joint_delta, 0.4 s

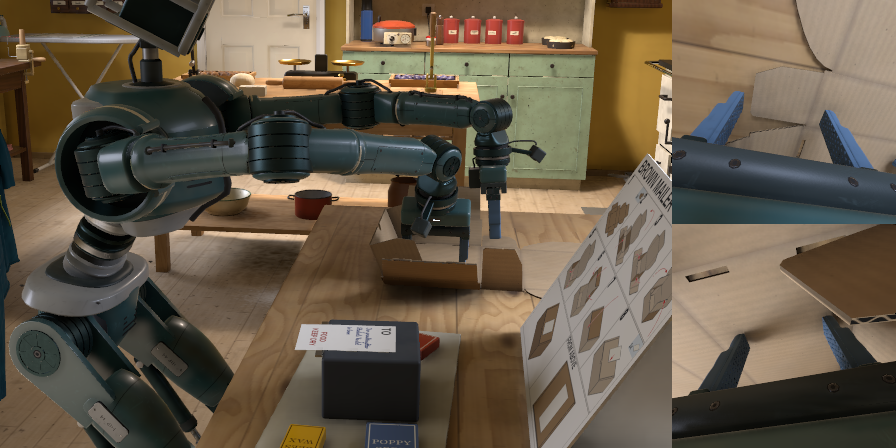R joints 102 20 -108 76 -61 64 -44, 533 -23 17, -1 35 -94, -100 -4 0, 80. L joints 95 21 -93 53 94 -86 33, 628 173 32, 9 -5 -99, 3 -100 5, 83. Torso joints 249. Base. Camera 646 -1493 500, -18 94 -27, 98 19 1

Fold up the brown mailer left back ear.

R492498493503492488501501 L481483501489489516504500 B500500500
